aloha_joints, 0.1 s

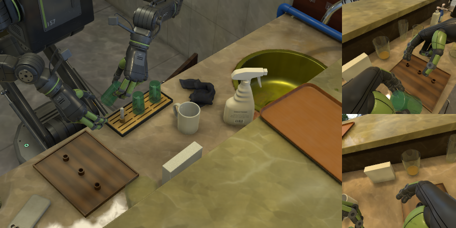R joints 109 64 -101 105 -87 50 -96, 535 -202 202, 4 73 -69, 90 -32 -29, 71, tips 15 4 125, 23 89 126, 6 89 125, -10 40 66, -21 39 60. L joints 86 14 -66 80 86 -72 46, 504 -98 201, -37 -36 -85, -85 50 15, 33, tips 15 -23 124, 24 -71 125, 6 -72 125, -10 -43 55, -22 -42 51. Torso joints 258. Base. Camera 1336 -747 1153, -48 51 -71, 71 70 2
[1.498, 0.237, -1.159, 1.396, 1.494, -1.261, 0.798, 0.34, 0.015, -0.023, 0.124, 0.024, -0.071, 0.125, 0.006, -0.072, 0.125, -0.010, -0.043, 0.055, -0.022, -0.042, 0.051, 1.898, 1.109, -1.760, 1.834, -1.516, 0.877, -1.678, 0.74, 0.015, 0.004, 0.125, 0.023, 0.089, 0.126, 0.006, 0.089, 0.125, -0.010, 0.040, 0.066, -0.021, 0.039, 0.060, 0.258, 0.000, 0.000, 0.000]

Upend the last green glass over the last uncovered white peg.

[1.523, 0.258, -1.198, 1.480, 1.427, -1.276, 0.765, 0.19, 0.016, -0.035, 0.121, 0.023, -0.065, 0.124, 0.006, -0.064, 0.123, -0.010, -0.044, 0.055, -0.021, -0.041, 0.051, 1.911, 1.109, -1.776, 1.835, -1.511, 0.869, -1.676, 0.74, 0.015, 0.003, 0.125, 0.023, 0.089, 0.126, 0.006, 0.090, 0.125, -0.010, 0.040, 0.066, -0.022, 0.039, 0.059, 0.258, 0.000, 0.000, 0.000]
